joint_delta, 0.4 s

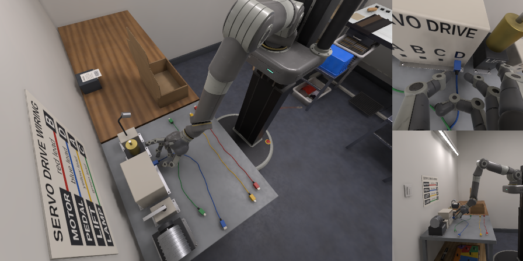R joints -18 66 -10 108 33 -41 97, 704 18 848, 69 -18 -70, -11 -98 15, 28, tips 0 -26 176, 30 95 177, 0 25 179, -30 -25 119. Torso joints 912. Camera 800 399 1669, -33 -42 -84, -80 61 1

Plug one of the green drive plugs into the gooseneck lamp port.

R495483499523508495502501t500500500i500491503m500500500r500500500
